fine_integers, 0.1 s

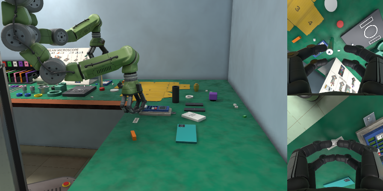R 485 -251 34, 5 -8 -100, 88 47 1, 9, tips 18 -13 131, 18 12 131, -18 6 130, -18 -6 130. L 448 431 200, 0 0 -100, -94 -35 0, 34, tips 18 25 130, 18 -25 131, -18 -25 130, -18 25 131. Base. Camera 191 -1222 398, 32 91 -27, 94 -34 -3
48457,-25076,3354,15747,26240,-603,859,1833,-1302,13096,1842,1158,13123,-1842,632,12977,-1842,-631,12978,44840,43147,20032,-25765,17975,-46,3420,1839,2528,13047,1842,-2492,13089,-1842,-2499,13042,-1842,2476,13061,0,0,0

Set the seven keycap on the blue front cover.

51729,-22930,5807,13417,27559,-573,0,1834,-892,12852,1842,441,12765,-1842,306,12800,-1842,-304,12799,44849,43159,20015,-25762,17973,-49,3393,1840,2537,13048,1842,-2486,13097,-1842,-2511,13037,-1842,2485,13053,-3,1,3
